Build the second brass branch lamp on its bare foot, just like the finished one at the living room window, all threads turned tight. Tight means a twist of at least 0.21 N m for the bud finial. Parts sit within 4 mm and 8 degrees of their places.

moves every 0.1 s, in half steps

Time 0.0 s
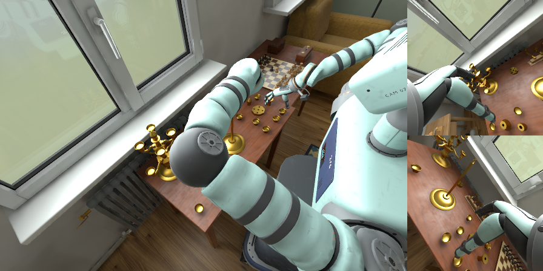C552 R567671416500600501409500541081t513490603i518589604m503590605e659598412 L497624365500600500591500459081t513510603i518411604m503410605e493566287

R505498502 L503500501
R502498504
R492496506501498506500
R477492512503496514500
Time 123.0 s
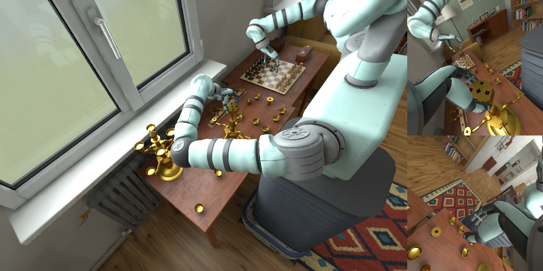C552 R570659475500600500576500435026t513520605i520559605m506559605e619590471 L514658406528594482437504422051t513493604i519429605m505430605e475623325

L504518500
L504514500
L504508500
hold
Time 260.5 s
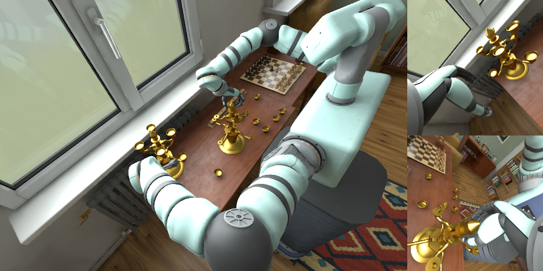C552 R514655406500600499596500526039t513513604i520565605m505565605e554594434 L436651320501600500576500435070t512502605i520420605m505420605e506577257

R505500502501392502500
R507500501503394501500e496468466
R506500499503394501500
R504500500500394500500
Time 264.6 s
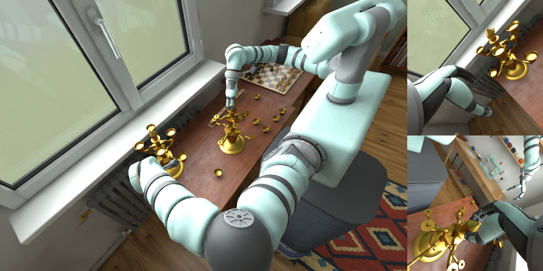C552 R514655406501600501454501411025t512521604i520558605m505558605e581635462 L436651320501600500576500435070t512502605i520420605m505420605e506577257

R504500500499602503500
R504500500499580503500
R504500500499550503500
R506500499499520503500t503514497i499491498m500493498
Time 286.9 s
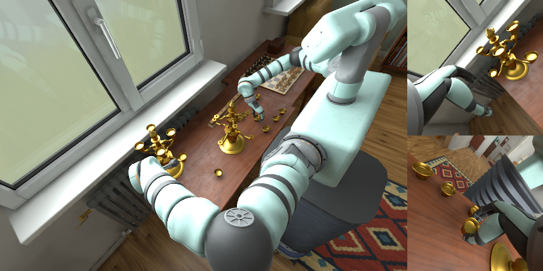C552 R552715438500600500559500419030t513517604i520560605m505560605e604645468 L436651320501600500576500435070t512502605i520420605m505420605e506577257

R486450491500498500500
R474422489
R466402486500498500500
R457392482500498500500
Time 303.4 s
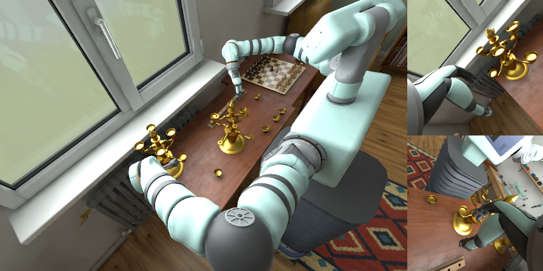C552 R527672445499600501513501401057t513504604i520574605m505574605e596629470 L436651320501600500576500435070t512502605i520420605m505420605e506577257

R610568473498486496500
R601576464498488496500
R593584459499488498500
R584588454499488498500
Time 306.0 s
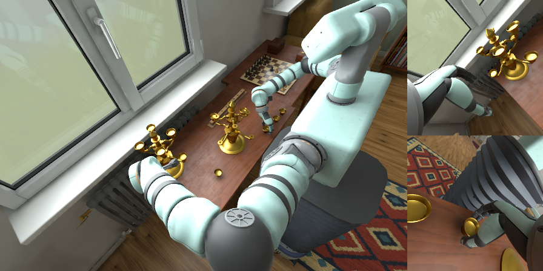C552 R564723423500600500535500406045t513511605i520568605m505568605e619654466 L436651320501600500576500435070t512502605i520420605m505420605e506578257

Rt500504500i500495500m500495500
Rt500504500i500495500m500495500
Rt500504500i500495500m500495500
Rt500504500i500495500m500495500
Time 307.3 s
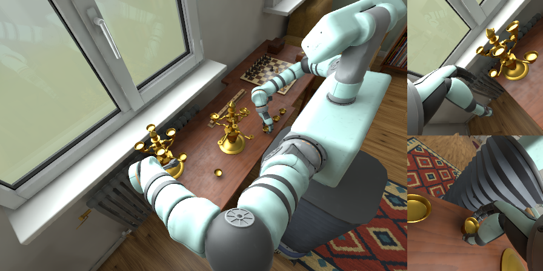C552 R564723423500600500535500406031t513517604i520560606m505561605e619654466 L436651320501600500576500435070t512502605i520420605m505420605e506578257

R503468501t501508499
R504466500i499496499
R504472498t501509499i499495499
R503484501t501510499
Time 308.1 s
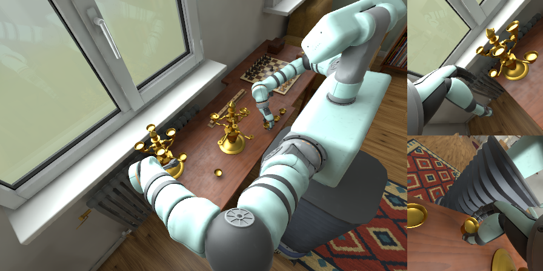C552 R564715423500600500535500406030t513517605i520560605m505560605e620651468 L436651320501600500576500435070t512502605i520420605m505420605e506578257

R495482487500502500500
R487466471500504500500e470508495
R478444448501506502500
R469426431501508502500
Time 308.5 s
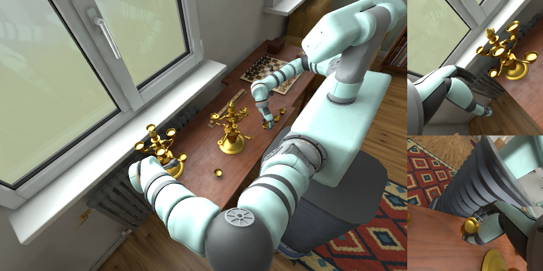C552 R560708417500600501532501405030t513517604i520560605m505560605e617651467 L436651320501600500576500435070t512502605i520420605m505420605e506578257

R464416422501510502500
R462416418501510502500
R455420417499512503500
R448428421498514501500
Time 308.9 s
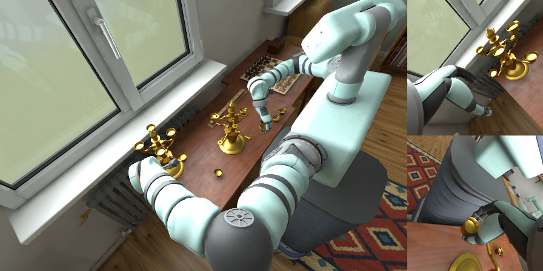C552 R551690399498600502524502403030t513517604i520560605m505560605e601652465 L436651320501600500576500435070t512502605i520420605m505420605e506578257

R443448437500514500500
R441470456501512502500
R452490477499508503500
R470504493499504503500
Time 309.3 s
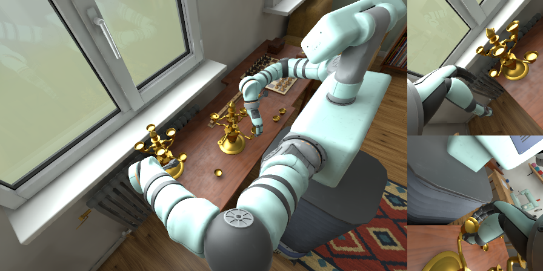C552 R538682389499600503516503401030t513517604i520560605m505560605e586651459 L436651320501600500576500435070t512502605i520420605m505420605e506577257

R488508502
R497504504
hold
Rt500510498m500494498
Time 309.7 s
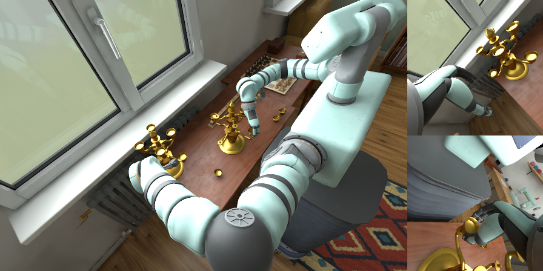C552 R536683389498600503515503401030t513517604i520560605m505560605e585652458 L436651320501600500576500435070t512502605i520420605m505420605e506577257

hold
hold
R504506498499504503500
R504512498496506506500
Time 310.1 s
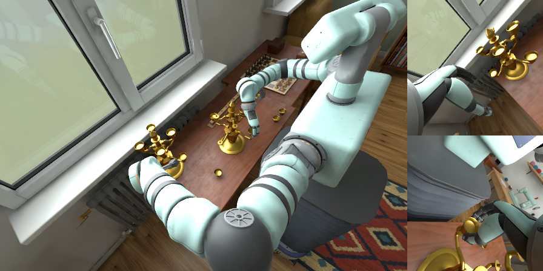C552 R535684389497600502514503401030t513517604i520560605m505560605e586652458 L436651320501600500576500435070t512502605i520420605m505420605e506577257

R504514500
R503514501
R503514501
R504512500
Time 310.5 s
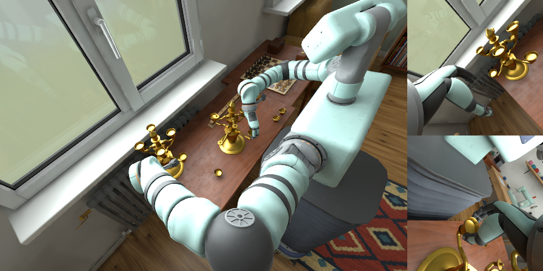C552 R535687389495600501513502401030t513517604i520560605m505560605e588654458 L436651320501600500576500435070t512502605i520420605m505420605e506577257

R504508500
hold
hold
hold
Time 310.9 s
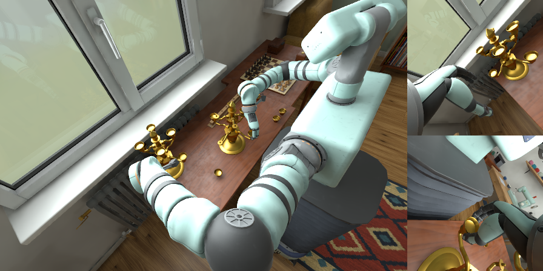C552 R536688389495600501513502401030t513517604i520560605m505559605e588655458 L436651320501600500576500435070t512502605i520420605m505420605e506577257

hold
Rt500505499i500497499m500498499
Rt500499500i500499500m500499500
Ri500501500m500501500
Rt500499500i500502500m500502500
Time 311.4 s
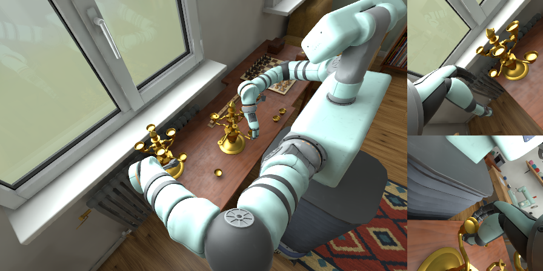C552 R535688389495600501513502401032t513515604i520560605m505560605e588655458 L436651320501600500576500435070t512502605i520420605m505420605e506577257

Rt500498500i500503500m500503500
Rt500497500i500503500m500503500
Rt500492500i500509500m500509500
Rt500492500i500509500m500509500
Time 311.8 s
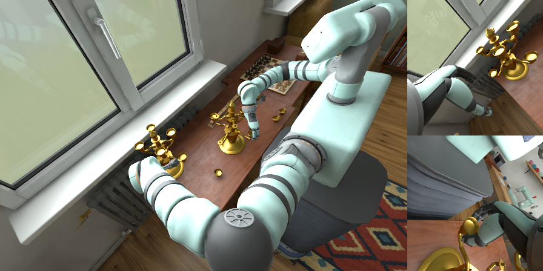C552 R535688389495600501513502401040t513512604i520565605m505565605e588655458 L436651320501600500576500435070t512502605i520420605m505420605e506577257

Rm500507500
hold
hold
hold
R504494498
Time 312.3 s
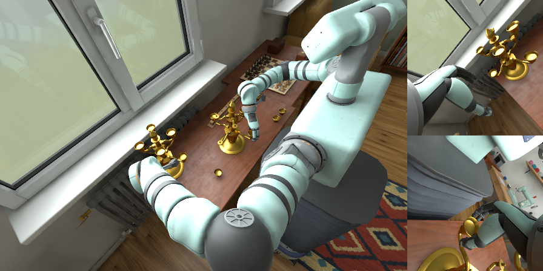C552 R535688389495600501513502401053t513506604i520572605m505572605e588655458 L436651320501600500576500435070t512502605i520420605m505420605e506577257

R504480500
R506472499
R506474499
R504480500
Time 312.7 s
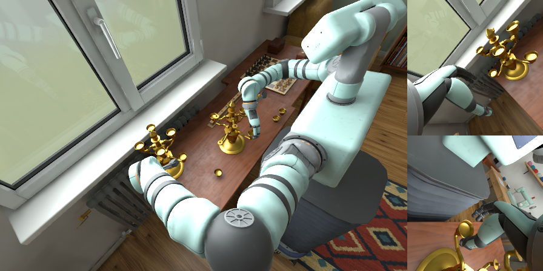C552 R536682389495600501513502401053t513506604i520572605m505572605e587653459 L436651320501600500576500435070t512502605i520420605m505420605e506577257

hold
hold
R504500498
hold
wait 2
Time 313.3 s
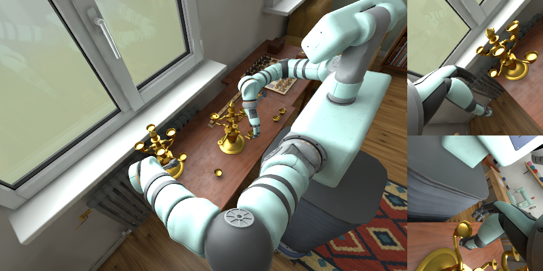C552 R536681389495600501513502401053t513506604i520572605m505572605e586652459 L436651320501600500576500435070t512502605i520420605m505420605e506577257

R523492502500502500500 L518512509500510500500t500495500i500506500m500505500
R546486510 L532528522500522500500
R558486542500502500500 L548546536500536500500t500495500m500505500
R562490576499502498500e580486537 L562562547500548500500m500501500
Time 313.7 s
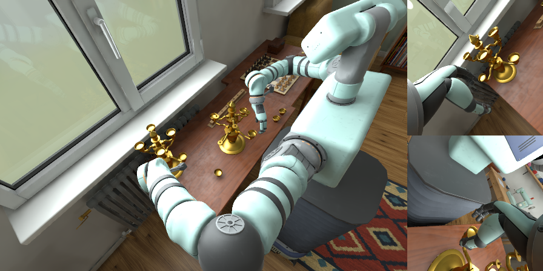C552 R545679395495600501511502401053t513506604i520572605m505572605e594651463 L443659326501600500561500421059t513497605i520425605m505425605e503581256

R557496601498502496500 L570572552500556500500t500492500i500505500m500504499
R548502615498502496500 L572580553500558500500t500499500i501500500m500501500
R541508618500502496500 L574582552501558502500i500499500
R537510620500502496500 L575582549501558502500i500498500
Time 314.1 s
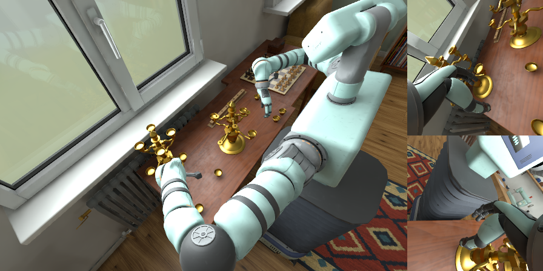C552 R555680420497600500510500400053t513506604i520572605m505572605e617644470 L459677338500600500522500402056t513495605i520426605m505426605e493594256

R534512622 L574582547500556500500
R533516620501502497500 L576582546500552500500
R533518620 L575582545500548500500
R534520622501502497500 L575582545500544500500
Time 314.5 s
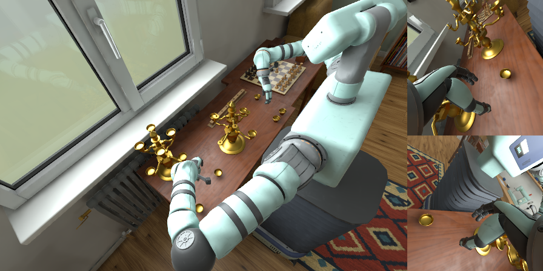C552 R561683446499600499508499400053t513506604i520572605m505572605e631635472 L474695348500600500483500402057t513496605i520426605m505426605e484615260

R535522619 L575582545500538500500
R534522613 L574578543500532500500
R532520598 L564566537500524500500
R530518579503502501500 L552552532500516500500
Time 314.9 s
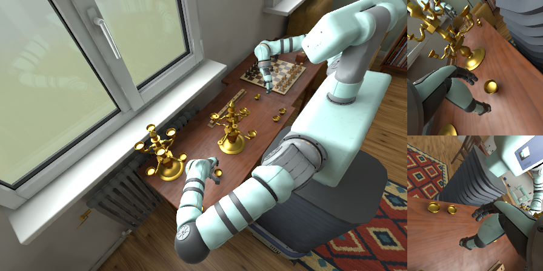C552 R568687468499600499507499400053t513506604i520572605m505572605e634629472 L488711357500600500461500408057t513496605i520426605m505426605e480636268

R523514558 L539536523500508500500
R517510536502500499500 L527522513501504502500
R509504518 L516512505
L507504501500500500500
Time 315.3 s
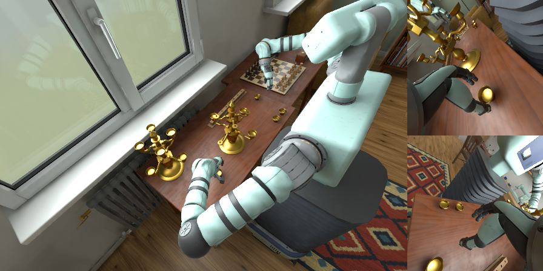C552 R570689476500600499507499400053t513506604i520572605m505572605e634629472 L492716359500600500458500409057t513496605i520426605m505426605e480643271

hold
L504498500
hold
hold
L504514500t500498500i500503500m500503500
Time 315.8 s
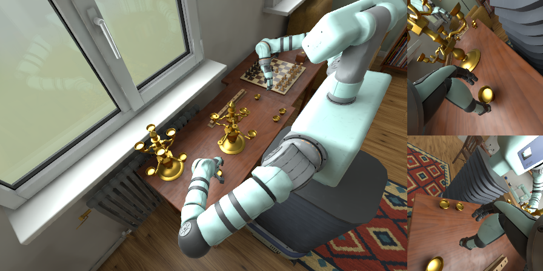C552 R570689476500600500507500400053t513506604i520572605m505572605e633629472 L492716359500600500458500409057t513496605i520426605m505426605e480643271

L505526502t500496500m500502500
L505528502t500498500i500502500m500502500
L504524500t500495500i500503500m500503500
L504514500t500500499i501500500m500501500
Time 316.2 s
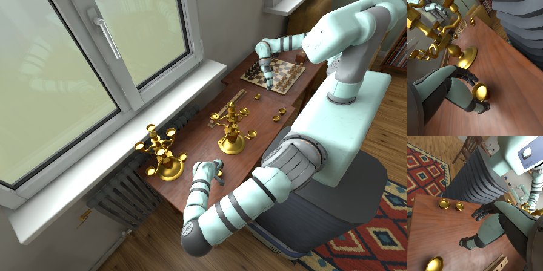C552 R570689476500600500507500400053t513506604i520572605m505572605e633629472 L492722359500600500458500409050t513492605i520429605m505429605e481647272

Lt500501500i500499500
Lt500502500i500499500
hold
Lt500496500i500503500m500503500
Lt500495500i500505500m500505500
Lt500495500i500505500m500505500
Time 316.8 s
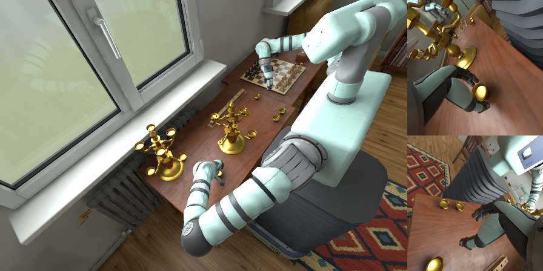C552 R570689475500600500507500400053t513506604i520572605m505572605e633629472 L493722360500600500458500409045t513490604i520432605m505432606e481647272

Lt500495500i500505500m500505500
Lt500496500i500505500m500505500
Lt500496500i500505500m500506500
Lt500496500i500505500m500505500
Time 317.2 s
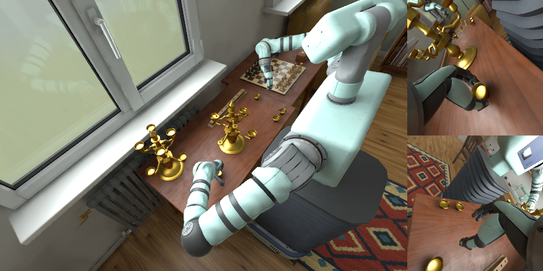C552 R570689475500600500507500400053t513506604i520572605m505572605e633629472 L493722359500600500458500409035t513486604i520438605m505438606e481647272

Lt500501500i500505500m500506500
Lt500499500i500501500m500501499
Lt500494499i500501500m500502499
Lt501488498i499502499m500503498
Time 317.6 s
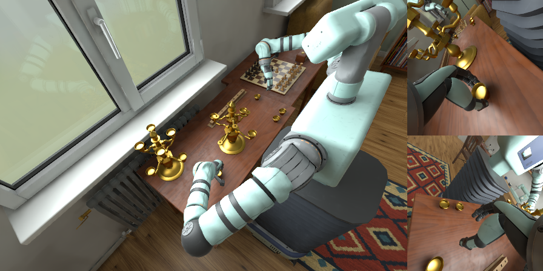C552 R570689475500600500507500400053t513506604i520572605m505572605e633629472 L493722360500600500458500409034t513486604i520439605m505439605e481647272

Lt501487498i499504499m500505498
Lt501490498
Lt500490498i500505499m500507498
L504496500
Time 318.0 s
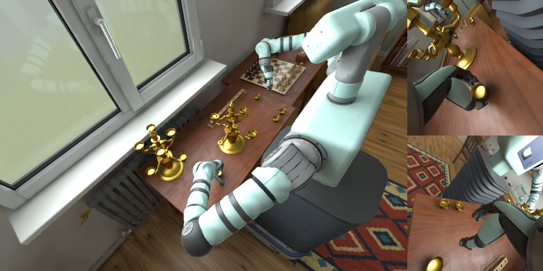C552 R570689475500600500507500400053t513506604i520572605m505572605e633629472 L493722360500600500458500409031t513484604i520440605m505440605e481647272

L504482500
L504468500
L504464500
L504468500
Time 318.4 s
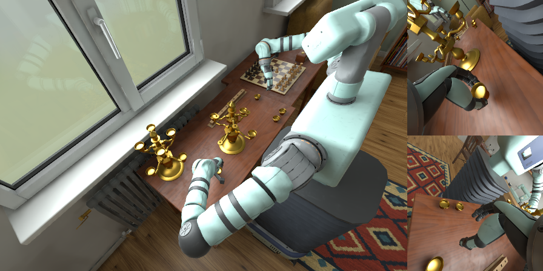C552 R570689475500600500507500400053t513506604i520572605m505572605e633629472 L493716359500600500458500409031t513484604i520440605m506440605e480644271

L503482501
hold
L504500500
hold
L504494500
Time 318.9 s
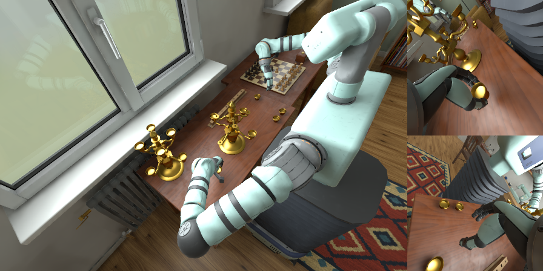C552 R570689475500600500507500400053t513506604i520572605m505572605e633629472 L492715360500600500458500409031t513484604i520440605m506440605e480642271

L502474504500502500500
L498450510502506499500
L499420521505512497500
L503396532507514496500
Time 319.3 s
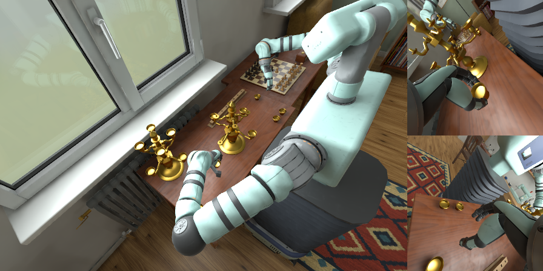C552 R570689475500600500507500400053t513506604i520572605m505572605e633629472 L491701363501600503453503412031t513484604i520440605m506440605e478637272

L513390547504514495500
R506502499 L521398563504514495500
L526426572504514495500
L525458570504512495500
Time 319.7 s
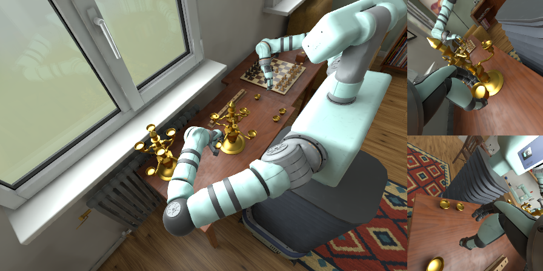C552 R570689476500600500507500400053t513506604i520572605m505572605e634629472 L495683377505600506444508417031t513484604i520440605m506440605e472631282

L519486555
L514502536502504499500
L509506518
hold
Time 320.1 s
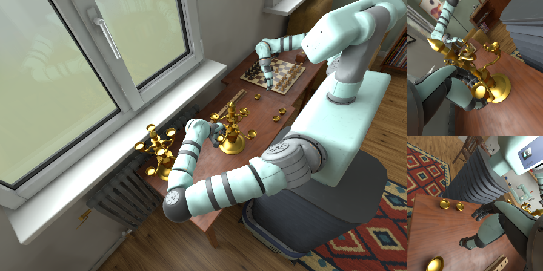C552 R570689476500600500507500400053t513506604i520572605m505572605e634628472 L497683384507600506442509419031t513484604i520440605m506440605e470635291

R504500498
hold
hold
L504506500502500504500
L505512502503500505500
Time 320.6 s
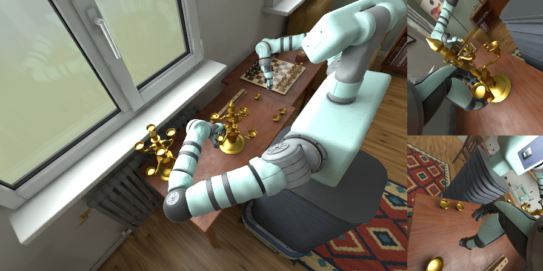C552 R570689476500600500507500400053t513506604i520572605m505572605e634629472 L497684384505600507442509419031t513484604i520440605m506440605e470635290

L505514502
L504514500501500502500
L504514500
L504510500
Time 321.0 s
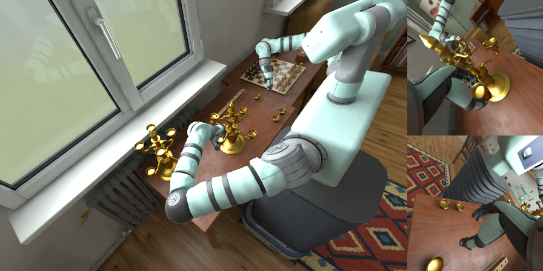C552 R570689476500600500507500400053t513506604i520572605m505572605e634629472 L498687384504600508442509419030t513483604i520441605m506440605e471637290

L504506500
hold
hold
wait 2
Lt501495500i500502500m500503500
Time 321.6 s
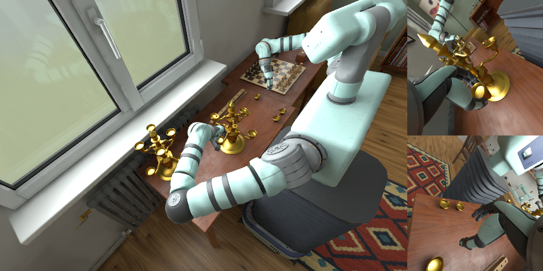C552 R570689476500600500507500400053t513506604i520572605m505572605e634629472 L498687384504600508442509419030t513483604i520441605m506440605e471638290

Lt500499500i500501500m500501500
Lt500501500i500499500m500499500
Lt500501500i500498500m500498500
Lt500502500i500497500m500498500
Lt500503500i500497500m500497500
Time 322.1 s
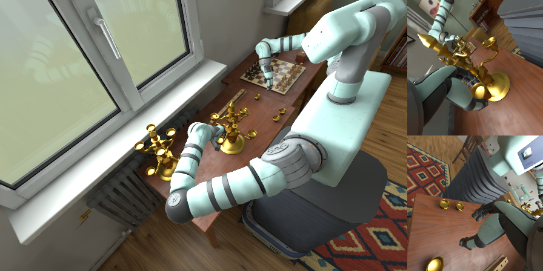C552 R570689475500600500507500400053t513506604i520572605m505572605e634629472 L498687384504600508442509419035t513486604i521439605m506438605e471638290

Lt500508500i500491500m500491500
Li500491500m500491500
Lt500505500
Li499496500
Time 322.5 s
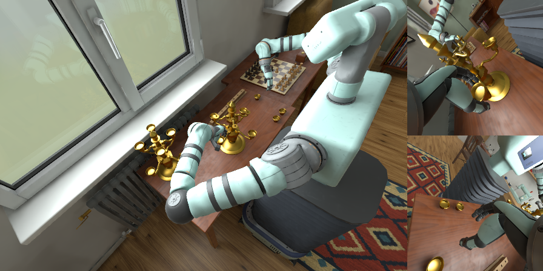C552 R570689475500600500507500400053t513506604i520572605m505572605e634629472 L498687384504600508442509419051t513493604i521430605m506429605e471638290

hold
hold
L504492498
L504478498
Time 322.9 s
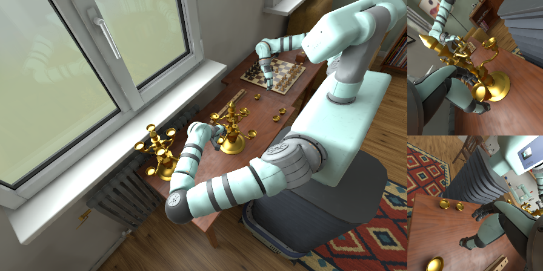C552 R570689475500600500507500400053t513506604i520572605m505572605e634629472 L497686384504600508442509419053t513494604i520428605m506428605e471638290

L504472498
L504474498
L504482498
hold
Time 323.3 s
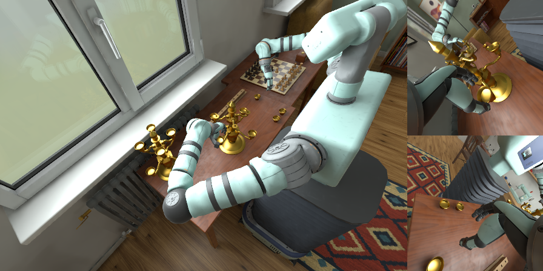C552 R570689476500600500507500400053t513506604i520572605m505572605e634629472 L497681383504600508442509419053t513494604i520428605m506428605e470634290

L504498500
hold
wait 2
R511514481t499498500i500503500m500503500 L490486489500490500500
R518530461 L473470478498478501500
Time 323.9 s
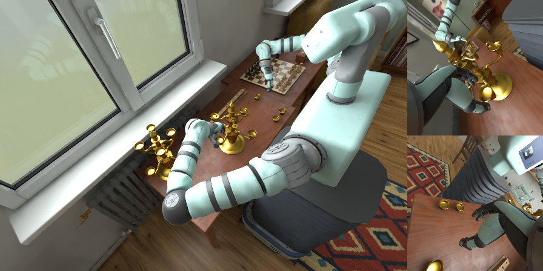C552 R571691473500600500507500400055t513505604i520573605m505573605e634629472 L495679382504600508446509416053t513494604i520428605m506428605e470633288

R526548437 L453456461498464501500
R535564419500498500500t500499500 L438444449498454501500
R537570411 L429438440496448502500
R536570409 L426436435496444500500
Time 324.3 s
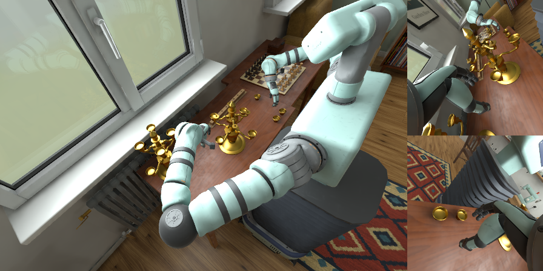C552 R577705455500600500508500400058t513504605i520574605m505574605e641635469 L480667370501600507479507403053t513494604i520428605m506428605e475618273

R533564420498498501500 L426438430496442500500
R527554434e502548486 L425440428496442500500
R519538454 L428440425496442500500
R514524470 L431438423496440500500
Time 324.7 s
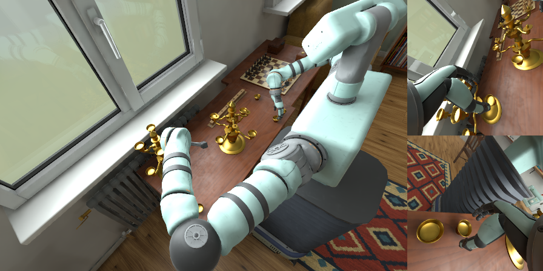C552 R582715443500600500509500400058t513504605i520575605m505574605e645643466 L463654354499600504523504403053t513494604i520428605m506428605e487599260

R508512485 L436438420496436500500
R504504495 L442438422496434500500
L454444432496440497500
L466452443496450497500
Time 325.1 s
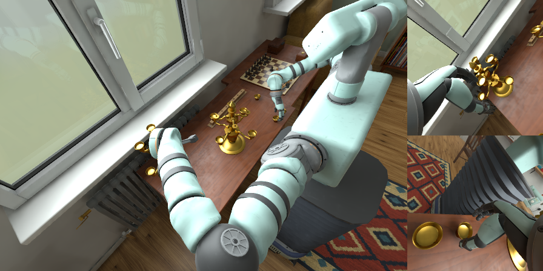C552 R582716441500600499509499400058t513504605i520575605m505574605e646644465 L451641339500600501565501424053t513494604i520428605m506428605e501586254

L477462460497462499500
L489474474498474501500
L497488486498488501500
L502496495
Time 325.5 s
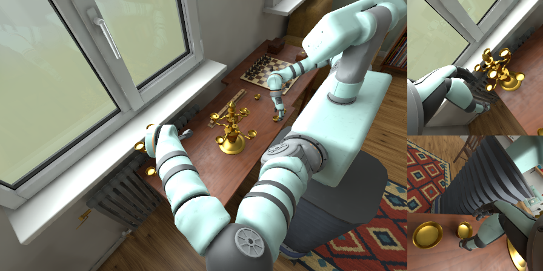C552 R582716441500600499509499400058t513504605i520575605m505574605e646644465 L448636334500600500576500435053t513494604i520428605m506428605e505582253

hold
hold
R503514501500498500500t500501500m500499500
R503528501502498499500t500506500i500497500m500497500
R500530500t500502500i500498500m500498500
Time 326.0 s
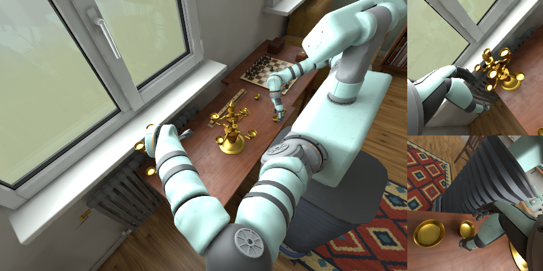C552 R582719441500600500510500401056t513506605i520574605m505573605e645645465 L448636334500600500576500435053t513494604i520428605m506428605e505583253

R502524499t500503500
R504514498t500499500i500499500m500499500
R504504500501500502500
hold
